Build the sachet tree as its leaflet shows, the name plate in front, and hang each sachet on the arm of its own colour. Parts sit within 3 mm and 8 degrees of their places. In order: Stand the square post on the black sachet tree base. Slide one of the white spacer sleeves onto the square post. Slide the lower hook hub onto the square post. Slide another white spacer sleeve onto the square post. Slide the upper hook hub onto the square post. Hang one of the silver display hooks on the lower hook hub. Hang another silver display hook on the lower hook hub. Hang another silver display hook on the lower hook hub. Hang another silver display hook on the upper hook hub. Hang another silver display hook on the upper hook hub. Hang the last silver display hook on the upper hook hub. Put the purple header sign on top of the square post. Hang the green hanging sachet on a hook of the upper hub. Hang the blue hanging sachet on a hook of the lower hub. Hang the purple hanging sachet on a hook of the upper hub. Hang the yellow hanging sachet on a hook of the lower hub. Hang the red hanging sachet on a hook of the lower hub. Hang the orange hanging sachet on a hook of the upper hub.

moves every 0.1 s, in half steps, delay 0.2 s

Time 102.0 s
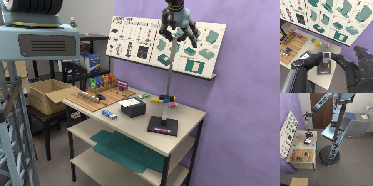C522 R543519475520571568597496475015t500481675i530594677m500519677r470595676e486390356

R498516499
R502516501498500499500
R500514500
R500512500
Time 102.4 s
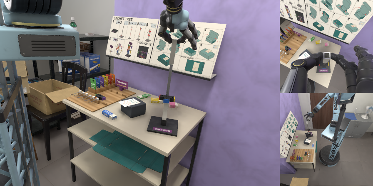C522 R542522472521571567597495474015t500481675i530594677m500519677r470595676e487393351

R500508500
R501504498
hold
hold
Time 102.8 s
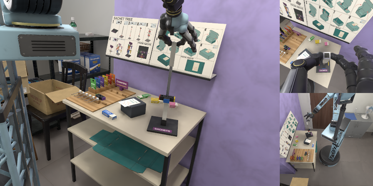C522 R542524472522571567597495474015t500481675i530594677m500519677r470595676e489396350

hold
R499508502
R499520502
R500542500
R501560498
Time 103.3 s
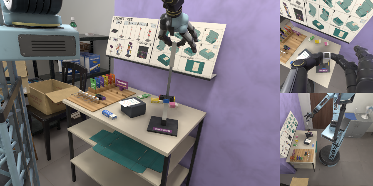C522 R542525472522571567597494474015t500481675i530594677m500519677r470595676e490397349

R500570500
R500572500t500520492m500466483
R499572502
R498574499
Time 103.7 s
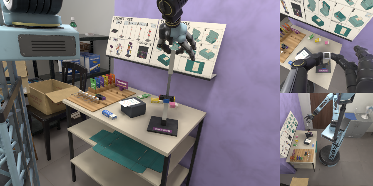C522 R542536472522571567597495475015t500481675i530594677m500519677r470595676e500410343

R498574499
R500572500
R500568500
R500562500
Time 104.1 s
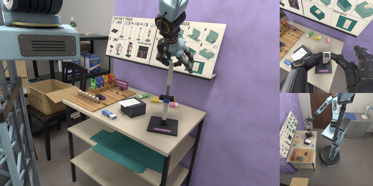C522 R542551472522571567597495475015t500480675i530594677m500519677r470595676e510429336

R498546499
R497530501
R500514500
R500506500
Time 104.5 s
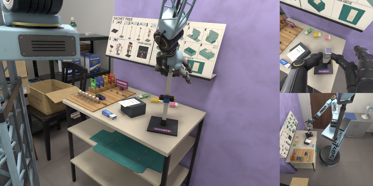C522 R542563472521571567597495475015t500480675i530594677m500519677r470595676e516445333

R500502500
hold
R500500500
hold
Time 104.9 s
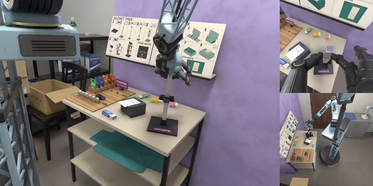C522 R542565472522571567597494475015t500480675i530594677m500519677r470595676e516447333

hold
Rt500511496m500482493
Rt500499500m500499500
Rm500501500
hold
Rt500500499
Rt500499500m500500499
Rt500495500i500502499m500504500r500502499
R499498497t500490500i500516491m500509500r500515492
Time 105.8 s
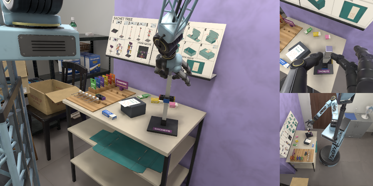C522 R542565472522571567597494474020t500478675i530594677m500521678r470595676e516447333

R497492493t500488500i500517491m500510500r500520489
R494486487t500492500i500517490m500507500r500520488
R492478480i500516489m500503500r500516488
R491470474i500513490r500511491
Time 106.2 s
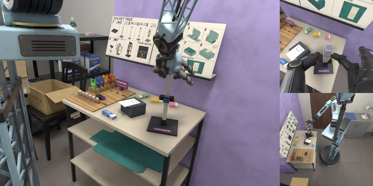C522 R542564471522571567597494474037t500469676i530609669m500530678r470610668e516446332

R491452470i500510492r500508494
R491436474496504502500
R488424497491508503500e460386538
R486420524487512506500e468382565
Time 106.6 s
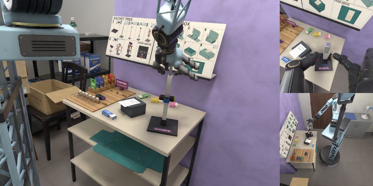C522 R540557465522571567596494474041t500467676i530623659m500531678r470624657e510438330

R479426549484514506500e479386592
R464442565480518508500e491388621
R451458578479518510500
R443478575480516508500e499418641
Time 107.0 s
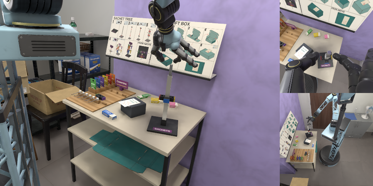C522 R537542470525578558594495466041t500467676i530624657m500531678r470625657e503415341

R441494567483514508500e506448621
R437504559486514507500e516474606
R431514560486512507500e529494601
R423526562486512507500e539510603
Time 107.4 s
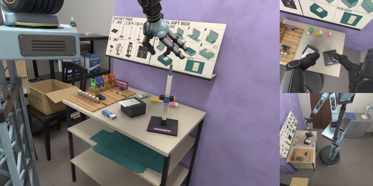C522 R526538484526586544589496455041t500467676i530624657m500531678r470624657e503399367

R417536563487512508500
R418542558490510508500
R417546555490510508500
R415552552488510507500e547550618
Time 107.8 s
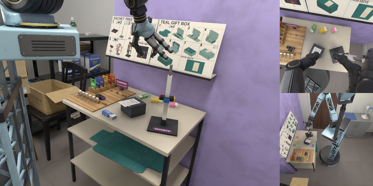C522 R510543496525591534585496448041t500467676i530624657m500531678r470624657e510400388

R415554552489508505500e543558620
R413562550491508506500
R412566549493508507500
R409572550493508507500
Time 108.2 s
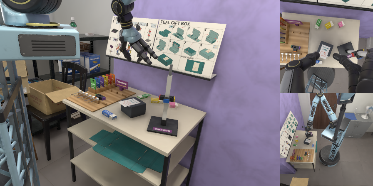C522 R493554507523594527582496443041t500467676i530624657m500531678r470624657e520410411

R408576552491508506500e517590636
R409580550492508504500
R411582551494506506500
R413584550495506504500
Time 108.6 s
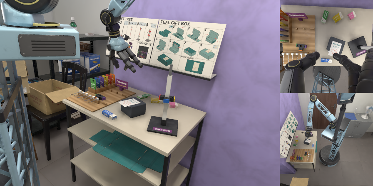C522 R475569517520596520578497438041t500467676i530624657m500531678r470624657e524426437

R415586549495506504500e483600616
R416588547497506505500e477604607
R417590548497504505500e470604600
R420592548497504505500e461600594
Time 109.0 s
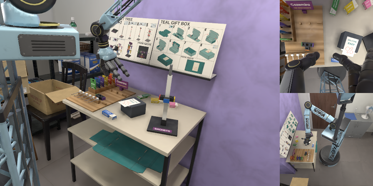C522 R458586527518597515576496435041t500467676i530624657m500531678r470624657e522445463

R420594548498504503500e456600588
R427590545498504503500e452594579
R433586542498504503500e453588567
R448566535e460568550
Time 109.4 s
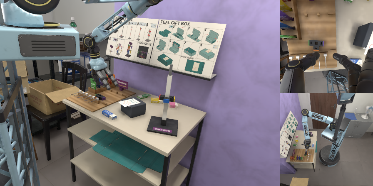C522 R441605536516598512573496432041t500467676i530624657m500531678r470624657e514466483

R466544523e477548528
R485520512e489520512
R496506502502500501500
R500500500
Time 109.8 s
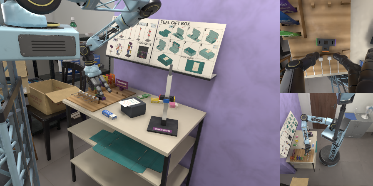C522 R432618543515598511572496431041t500467676i530624657m500531678r470624657e506481494

hold
hold
hold
R500500500
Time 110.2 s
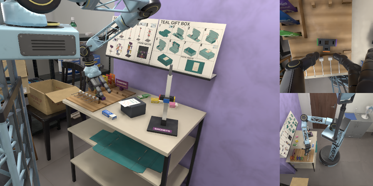C522 R432618543514598511572497431041t500467676i530624657m500531678r470624657e506481494

R502504501
R503512502
R505524503
R507536504
R507538504
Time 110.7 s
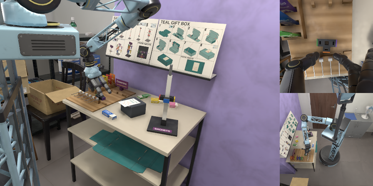C522 R432620543514598511572497431041t500467676i530624657m500531678r470624657e506482494

R505534503
R503528502
R503524502
R503516502
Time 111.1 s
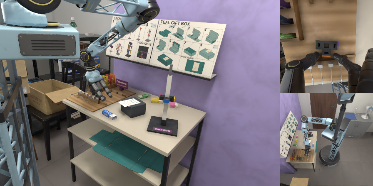C522 R433627544514598511572497431041t500467676i530624657m500531678r470624657e505487495

R502508501501502503500
R500504500
R501502498500500500500
R500500500
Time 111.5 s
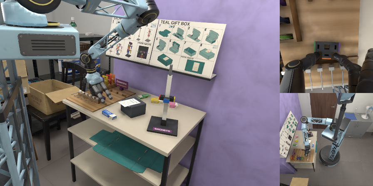C522 R434630544514598511572498431041t500467676i530624657m500531678r470624657e505489495

hold
hold
Rt500503500m500497500
Rt500504500m500496500
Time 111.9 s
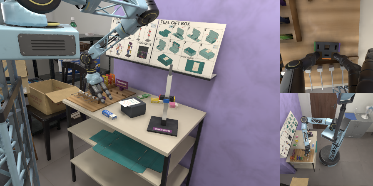C522 R434630544514598511572497431041t500467676i530624657m500531678r470624657e505490495

Rt500504500m500496500
Rt500504500m500496500
Rt500504500m500496500
Rt500504500m500496500
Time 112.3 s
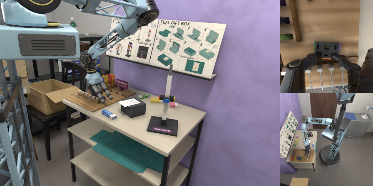C522 R434630544514598511572497431034t500470676i530624657m500527678r470624657e505490495

Rt500504500m500496500
Rt500504500m500496500
Rt500504499m500493498
Rt500512496i500497503m500481493r500497503
Rt500520492i500493506m500469486r500493506
Rt500521491i500491508m500467485r500492506
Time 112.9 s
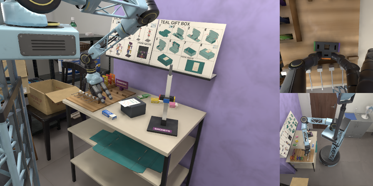C522 R434630544514598511572497431026t500474676i530624657m500524678r470624657e505490495

Rt500522491i500492506m500467485r500492506
R500498500i500492506r500492506
R500492500i500493505r500492505
R500482500r500492505e506494494
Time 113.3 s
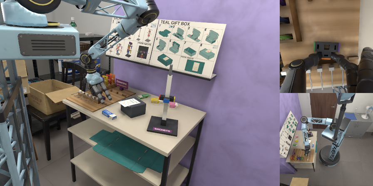C522 R434630544514598511572497431023t500475675i530613667m500522677r470615664e505490495

R507470493r500492505
R522462481500498500500i500501499r500492505
R541450467500494500500r500492505
R557440454500492500500r500493504
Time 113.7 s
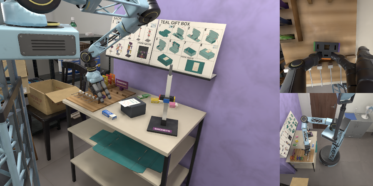C522 R435626544514598511572497431023t500475675i530606671m500522677r470606671e506488494

R569428447500492500500
R576420440500490500500
R580416438499490502500e556406405
R582414435499488502500e550402396
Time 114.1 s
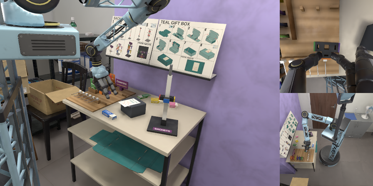C522 R446614535513598512576498435023t500475675i530603673m500522677r470598675e515475484

R582414435497488501500e539398394
R579414435498488499500e528392393
R579414435498490499500e519392388
R579412435500488500500e509388381
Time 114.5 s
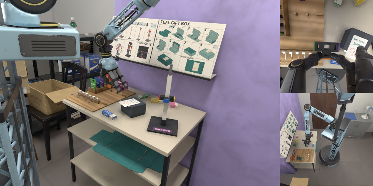C522 R463596522512598513581498442023t500475675i530603673m500522677r470598675e525455464

R581412436499488502500e498388376
R578412437499488502500e485388375
R578412437498488499500e473392374
R579412435498486499500e462396374
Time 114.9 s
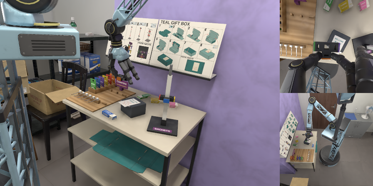C522 R478579509511598514586498448023t500475675i530603673m500522677r470598675e527433441

R578416437500486500500e456406375
R576420440500488500500e454420381
R572426442500488500500e456438386
R568432445499488502500e458454390
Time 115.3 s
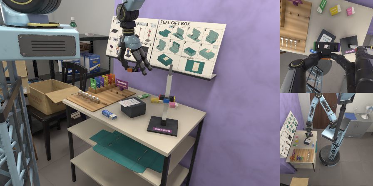C522 R494561496510598515590497457023t500475675i530603674m500522677r470598675e520412415

R568436445499488502500e454458400
R572440442498488499500e437444425
R577444438498486499500e423434446
R581452436500486500500e427442454
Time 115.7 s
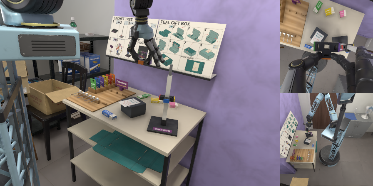C522 R508547484508599515593498464023t500475675i530603674m500522677r470598675e511401393

R589464432500488500500e458478433
R593478425500488500500e490514414
R593498425500488500500e511538411
R585510434500490500500
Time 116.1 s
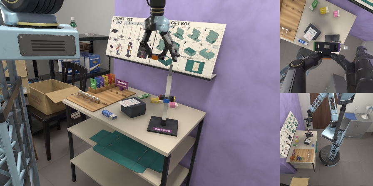C522 R524539471507599515596497473023t500475675i530603674m500522677r470598675e498391381

R559514455498494499500
R534510474
R511506491
R502502497
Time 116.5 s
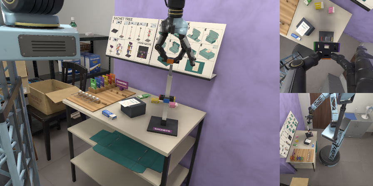C522 R539540459506599516598498479023t500475675i530603674m500522677r470598675e501399365

hold
hold
R499500502
hold
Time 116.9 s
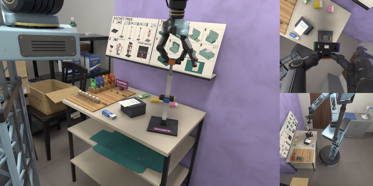C522 R540541458506599515598497479023t500475675i530603674m500522677r470598675e502399364

hold
R499500504
R501500510500498500500
R503500524
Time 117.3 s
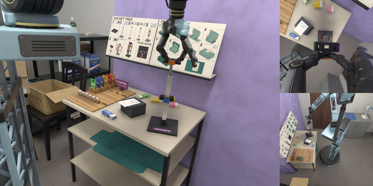C522 R540541458506599515598497479023t500475675i530603674m500522677r470598675e502399365

R506502538503498499500
R504506537
R503510524
R501512510
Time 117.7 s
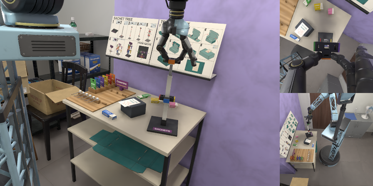C522 R541541464506598516598497480023t500475675i530603674m500522677r470598675e504400367

R499514502
R498516499
R500514500
R500510500
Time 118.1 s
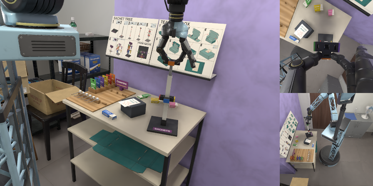C522 R541544466506598516598497480023t500475675i530603674m500522677r470598675e507402370

R500506500
R498504499
hold
hold
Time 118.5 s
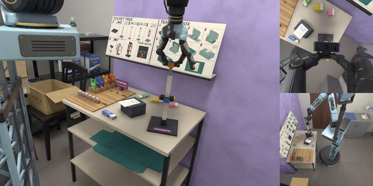C522 R541546466507598517598497480023t500475675i530603674m500522677r470598675e508403371

hold
R500508500
R500520500
R500540500
R500552500
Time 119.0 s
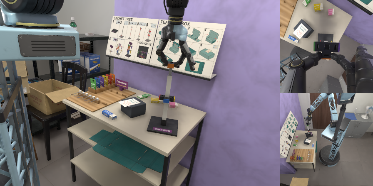C522 R541547466507598516598497480023t500475675i530603674m500522677r470598675e508403371

R500548500
R500532500
R500514500
R498506499
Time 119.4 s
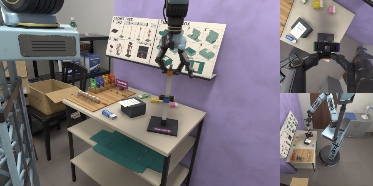C522 R541556466506598517598497480023t500475675i530603674m500522677r470598675e513407374

R500502500
hold
hold
hold
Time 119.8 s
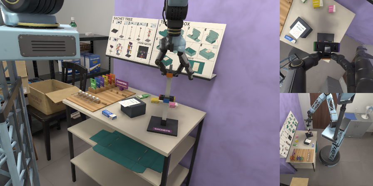C522 R541558466507598517598497480023t500475675i530603674m500522677r470598675e514408375

Rt500511497i500503498m500482494
Rt500501500i500501500m500499500
Rt500499500m500501500
hold
Rt500499499m500500499
Rt500499500m500500499r500502499
Rt500495500i500503498m500505500r500505497
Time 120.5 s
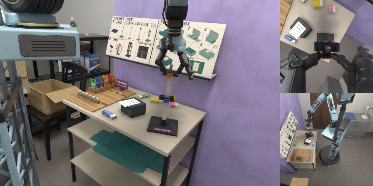C522 R541558466507598517598497480027t500474675i530603673m500525678r470598675e514408375

R500496500t500492500i500512492m500507500r500515491
R498490499t500493500i500516488r500516490e492488502
R498480496t500497500i500515488m500503500r500516489
R498470496i500510492r500513490
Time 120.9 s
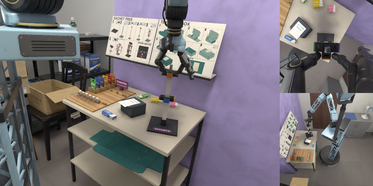C522 R541557466507598517598497480035t500470675i530607671m500528678r470603672e514408375

R496460495i500509492r500510492
R491446496
R478434504i500505496r500503497
R454436529503502499500i500503497
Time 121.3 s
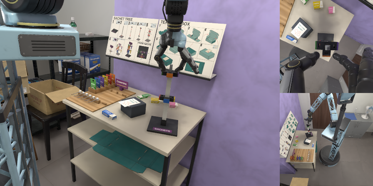C522 R540552465507598517598497480041t500467675i530619662m500531678r470621660e510405373

R432450555505502496500i500505496r500501499
R416476579507504497500
R411496587507504497500
R418512580507504497500e491472590
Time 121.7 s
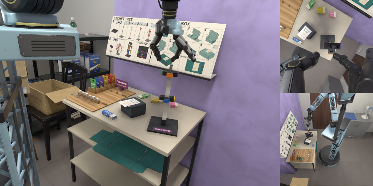C522 R532540470508598518598496479041t500467675i530623659m500531678r470624657e502396374

R428516568508504496500e489476589
R435520562508504496500e487480588
R437522559507504497500e484484593
R438526557507504497500e485490591
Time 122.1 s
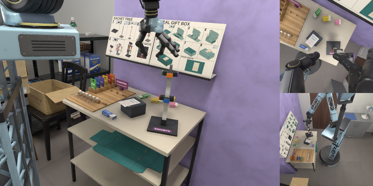C522 R516541486512597522597494475041t500467675i530625657m500531678r470625657e499389392

R439526555507504497500e494498585
R438528553508504496500e509512573
R440530551508504496500e528530562
R437536552508504496500e548548558
